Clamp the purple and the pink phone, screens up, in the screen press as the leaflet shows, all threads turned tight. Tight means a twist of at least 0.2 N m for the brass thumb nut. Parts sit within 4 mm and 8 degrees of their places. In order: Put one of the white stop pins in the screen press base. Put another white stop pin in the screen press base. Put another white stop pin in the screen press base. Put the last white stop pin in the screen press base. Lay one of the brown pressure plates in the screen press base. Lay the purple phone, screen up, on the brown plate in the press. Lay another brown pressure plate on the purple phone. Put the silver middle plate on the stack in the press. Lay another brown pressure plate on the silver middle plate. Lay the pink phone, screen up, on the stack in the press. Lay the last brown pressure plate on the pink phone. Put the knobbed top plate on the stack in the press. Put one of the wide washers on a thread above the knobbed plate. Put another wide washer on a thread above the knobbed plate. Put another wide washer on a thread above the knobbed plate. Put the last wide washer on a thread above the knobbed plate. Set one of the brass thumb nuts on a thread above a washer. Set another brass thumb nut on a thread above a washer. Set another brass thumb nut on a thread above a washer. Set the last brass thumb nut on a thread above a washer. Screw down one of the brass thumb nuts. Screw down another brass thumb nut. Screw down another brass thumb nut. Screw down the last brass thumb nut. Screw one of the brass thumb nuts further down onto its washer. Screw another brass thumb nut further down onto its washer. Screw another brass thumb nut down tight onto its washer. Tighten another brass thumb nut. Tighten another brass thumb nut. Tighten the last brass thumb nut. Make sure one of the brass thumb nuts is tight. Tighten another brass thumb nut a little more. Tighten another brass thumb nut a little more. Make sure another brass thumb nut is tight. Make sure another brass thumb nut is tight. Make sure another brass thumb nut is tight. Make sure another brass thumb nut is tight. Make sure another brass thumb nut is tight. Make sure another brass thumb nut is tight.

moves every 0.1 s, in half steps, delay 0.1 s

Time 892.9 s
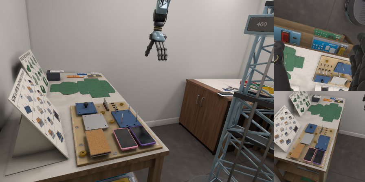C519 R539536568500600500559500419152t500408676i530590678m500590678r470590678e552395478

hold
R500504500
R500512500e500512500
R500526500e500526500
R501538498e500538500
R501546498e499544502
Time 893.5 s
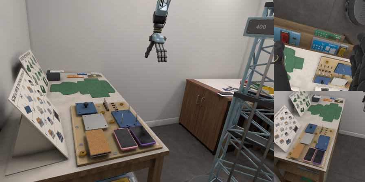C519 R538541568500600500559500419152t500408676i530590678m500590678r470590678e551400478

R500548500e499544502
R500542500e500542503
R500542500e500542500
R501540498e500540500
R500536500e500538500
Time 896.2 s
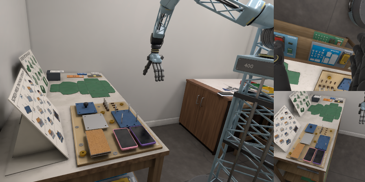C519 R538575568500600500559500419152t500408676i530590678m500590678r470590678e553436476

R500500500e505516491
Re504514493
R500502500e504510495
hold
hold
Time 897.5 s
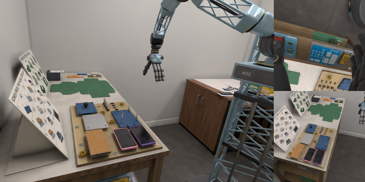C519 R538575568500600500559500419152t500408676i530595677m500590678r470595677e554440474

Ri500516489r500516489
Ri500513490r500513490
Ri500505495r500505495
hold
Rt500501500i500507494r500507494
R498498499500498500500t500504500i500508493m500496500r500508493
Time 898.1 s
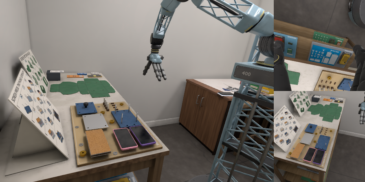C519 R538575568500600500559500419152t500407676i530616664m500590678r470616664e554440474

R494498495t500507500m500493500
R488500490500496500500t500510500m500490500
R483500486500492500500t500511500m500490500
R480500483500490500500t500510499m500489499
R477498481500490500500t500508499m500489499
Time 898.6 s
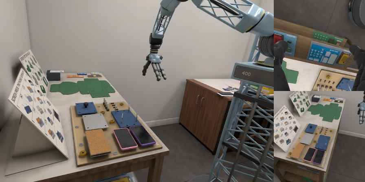C519 R536575566500600500562500422135t500419676i530622660m500578679r470622660e554439472

R473500477498488499500t500506500m500490500
R468500473498486499500t500506500m500490500
R467500471498484499500t500507500m500489500
R465498470500484500500t500508500m500488500
R464500472500484500500t500508500m500488500
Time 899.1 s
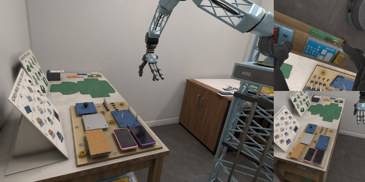C519 R528575559501600499572498430108t500429676i530622660m500561678r470622660e552439467

R464500472500484500500t500508500m500489500
R465500473498484499500t500508500m500489500
R465498470498484499500t500509500m500488500
R465500470500484500500t500509500m500488500
R465500470500484500500t500510500m500488500
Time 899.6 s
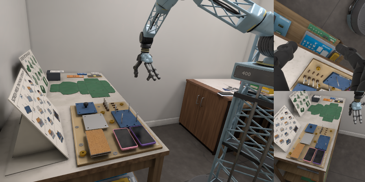C519 R518574551502600499581498442081t500440676i530622660m500544678r470622660e551440463

R465498470498484499500t500509500m500488500
R464498472498486499500t500509500m500488500
R464500472500486500500t500510500m500488500
R467502471500484500500t500511500m500489500
R467504471500484500500t500512500m500495500
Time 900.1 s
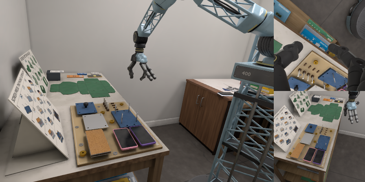C519 R508575544503600499589497454050t500453676i530622660m500527678r470622660e550441458

R464506472498484499500t500512500m500495500
R464510472498484499500t500513500
R465512473500484500500t500513499m500498500
R467512471500486500500t500513499
R467512471500486500500t500504499i500502498m500493498r500502498
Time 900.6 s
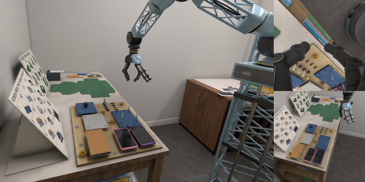C519 R499577536504600499595496468027t500470676i530622660m500521678r470622660e547444455

R467514471500484500500t500501500i500503497m500499500r500503497
R465514473500484500500t500502500m500501500
R468516473500486500500t500503499m500498499
R468516473500486500500t500509498i500500499m500489496r500500499
R468514473500486500500t500501500i500504496m500502500r500504496
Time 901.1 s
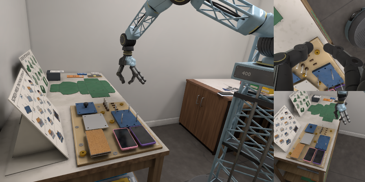C519 R490581529505600499598495481019t500475675i530621660m500518677r470621660e545449452

R465512473500484500500t500500501m500505502
R467514471498484499500t500499501i500508493r500508493
R467516471498486499500i500505496r500505496
R465516473500486500500i500505496m500501500r500505496
R465514473500484500500
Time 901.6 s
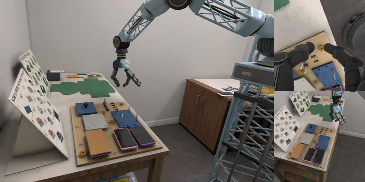C519 R481585521506600499600493495020t500477676i530624658m500520678r470624658e543454450

R468514473500484500500e492524485
R468516473500486500500
R465514473500486500500
R467514474500486500500
R468514473500486500500
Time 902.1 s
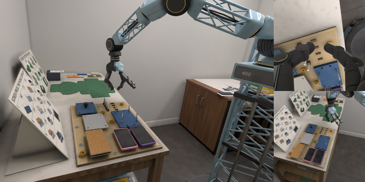C519 R473588515507600500599493508020t500477676i530623658m500520678r470623658e541460448

R467514471500484500500
R467516471500484500500
R470514474500486500500
R473512477500488500500
R476510479500488500500
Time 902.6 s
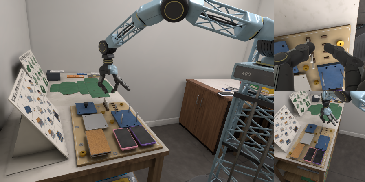C519 R463593507508600501597492523020t500477676i530623658m500520678r470623658e539468446

R477510483502490501500
R482508487502492501500
R488506490500494500500
R491504492
R494502495
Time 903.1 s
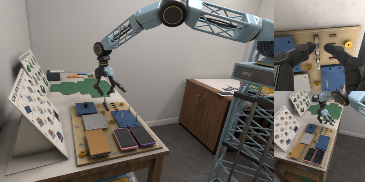C519 R458595503508600503595491530020t500477676i530623658m500520678r470623658e538472445

hold
hold
hold
R502510501500498500500
R503522500
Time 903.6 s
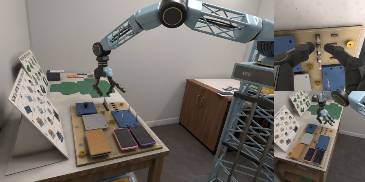C519 R458596503508600503595492531020t500477676i530623658m500520678r470623658e538472445

R503532500
R501532498
R501526498
R500516500
R500508500
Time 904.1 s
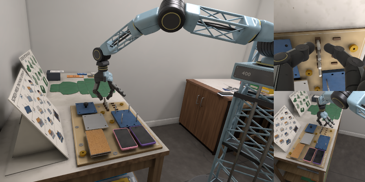C519 R458603503508600503595491531020t500477676i530623658m500520678r470623658e537477446

hold
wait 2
Rt500503500m500497500
Rt500504500m500495500
Rt500504500
Rt500504500m500495500
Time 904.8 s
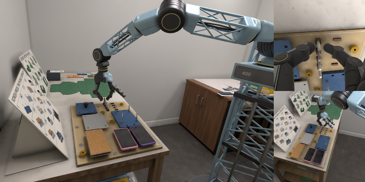C519 R458603503508600503595492531014t500480676i530623658m500517678r470623658e537477446

Rt500504500m500495500
Rt500504500m500495500
Rt500504500m500495500
Rt500499500m500499500
Rt500502499i500500499m500495498r500500499
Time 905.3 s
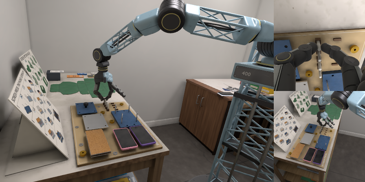C519 R458603503508600503595492531005t500484676i530623658m500512679r470623658e537477446

Rt500505498i500496504m500491496r500496504
R500492500i500492507r500492507
R500480500t500506498i500491507r500491507
R501462498i500492506r500492506
R503446497i500493505r500493505
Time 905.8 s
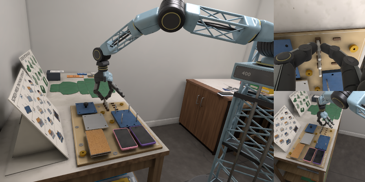C519 R458601503508600503595492531003t500484676i530614666m500511678r470614666e538474446

R510442488i500494504r500494504
R525450474
R539466457i500496503r500496503
R549482442
R558498432
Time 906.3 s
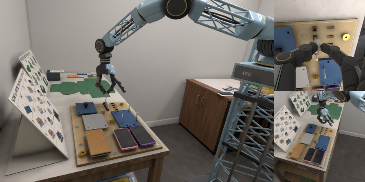C519 R464589496507600503595492531003t500484676i530607671m500511678r470607671e541458436

R564506425i500501499r500501499
R563508430
R556508437
R544514451i500498501r500498501e514482456
R530522465i500496502r500496502
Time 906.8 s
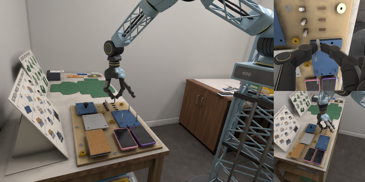C519 R480590478507600503595492531003t500484676i530607670m500511678r470607670e547447422

R518532479
R508536494i500496502r500496502
R503530500i500496502r500496502
Ri500495502r500495502
hold
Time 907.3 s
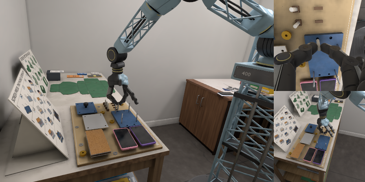C519 R483598475508600503595492531003t500484676i530601674m500511678r470601674e545451420

Ri500496502r500496502
R500500500i500496502r500496502
R500502500
R503506500
R503508500
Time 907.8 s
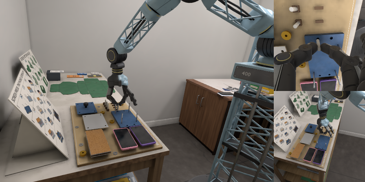C519 R483598474508600503595492531003t500484676i530595676m500511678r470595676e545451420

R500508500
R500508500
R500510500
R500510500
R500510500
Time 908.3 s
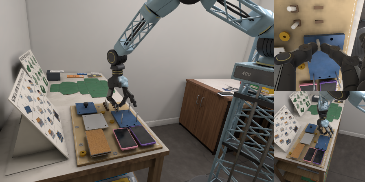C519 R484601474508600503595492531003t500484676i530595677m500511678r470595677e545452421

R500508500
hold
R500500500
hold
hold
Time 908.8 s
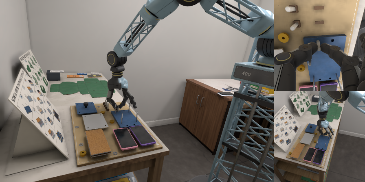C519 R484602474508600503595492531003t500484676i530595677m500511678r470595677e544454421

R500500500t500503499m500496499
R500502500t500501500m500499500
Rt500499500m500501500
hold
Rt500498500m500501500
Rt500498500
Rt500494500i500502499m500505500r500502499
